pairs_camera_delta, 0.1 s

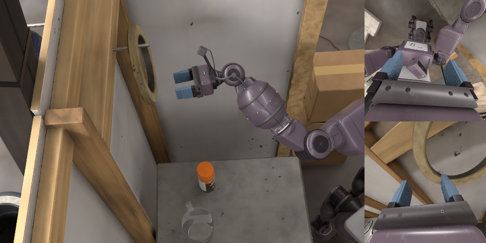R -11 -113 1436, -98 20 7, -9 -69 72, 67. L 618 6 1128, 10 48 87, -59 -68 44, 94. Camera 1884, -10 -48 -87

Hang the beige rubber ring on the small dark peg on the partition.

done
